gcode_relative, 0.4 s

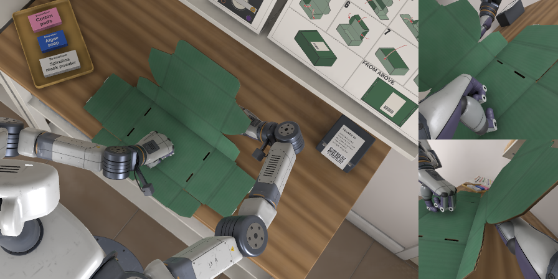R 599 -107 889, -32 35 -88, 22 93 29, 27, tips 52 105 75, 26 140 101, 5 153 102, -18 145 98, -40 123 86. L 449 -11 862, 18 -5 -98, -95 25 -19, 3, tips 17 -25 104, 21 -42 63, 6 -44 74, -10 -40 66, -21 -39 59. Base. Camera 64 -320 2385, 31 15 -94, 60 -80 7

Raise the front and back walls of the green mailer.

T1 G91 G1 X-50.1 Y3.3 Z24.8 A-1.6 B22.8 C2.2 S27.5
T1 M100 (thumb) 1.5 0.2 -0.2
T2 G91 G1 X2.0 Y3.4 Z10.8 A-4.0 B-14.2 C8.1 S4.1
